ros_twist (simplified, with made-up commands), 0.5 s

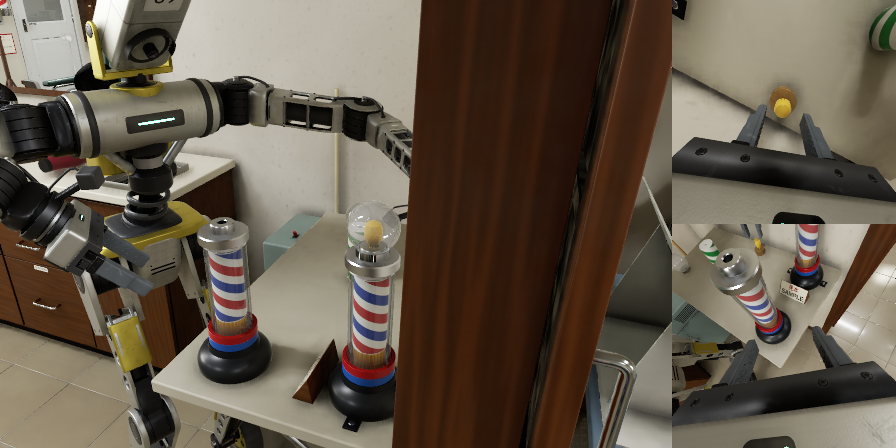R 446 -189 1037, 24 66 -71, 94 -34 1, 76. L 562 324 879, 0 -1 -100, -72 70 0, 48. Base. Camera 1098 -396 1399, -68 60 -42, 66 75 0

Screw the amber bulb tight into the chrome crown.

right_twist: {linear: {x: 0.000, y: 0.000, z: 0.000}, angular: {x: 0.00, y: 0.00, z: 0.00}}
right_gripper: {position: 0.076}
left_twist: {linear: {x: 0.002, y: -0.001, z: -0.038}, angular: {x: 0.01, y: 0.00, z: 0.01}}
left_gripper: {position: 0.048}
cmd_vel: {linear: {x: 0.000, y: 0.000}, angular: {z: 0.000}}
